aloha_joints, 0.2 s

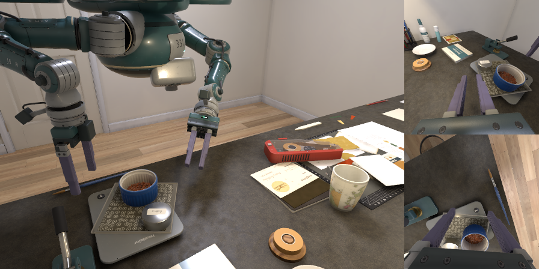R joints 83 144 -104 139 80 -73 -21, 50 -404 91, 0 0 -100, -28 96 0, 78. L joints 71 -14 -111 70 52 -9 -143, 275 -284 95, 7 -88 -48, -98 -16 15, 22. Torso joints 510. Camera 438 -775 433, -25 86 -45, 96 28 0
[1.245, -0.236, -1.935, 1.230, 0.907, -0.151, -2.501, 0.28, 1.443, 2.514, -1.815, 2.418, 1.395, -1.282, -0.369, 0.97, 0.510]

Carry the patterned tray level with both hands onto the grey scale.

done
